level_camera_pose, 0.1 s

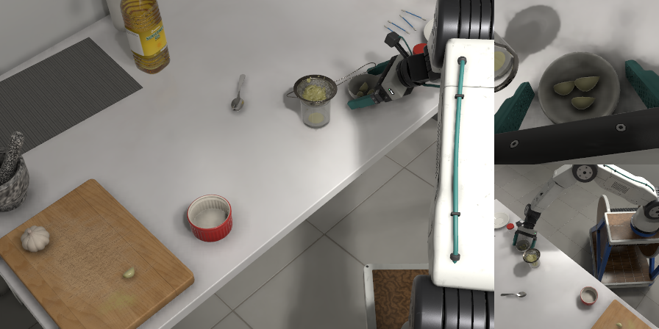R 169 1128 1237, -70 61 37, 47 -1 88, 110. Camera 1151, -7 74 67, 100 9 0
R542782559430561537547499588110

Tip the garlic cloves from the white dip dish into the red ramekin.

R542782559430561537547499588070
